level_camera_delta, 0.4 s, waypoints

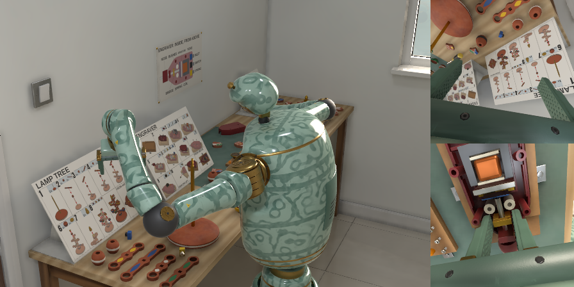R 248 1019 2366, 0 100 0, 89 0 -45, 29. L -275 703 1533, -8 87 49, -99 1 -17, 110. Base. Camera 1079, 0 38 93, 100 -1 0

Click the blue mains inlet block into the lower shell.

R500490500 L500500500 B500500500
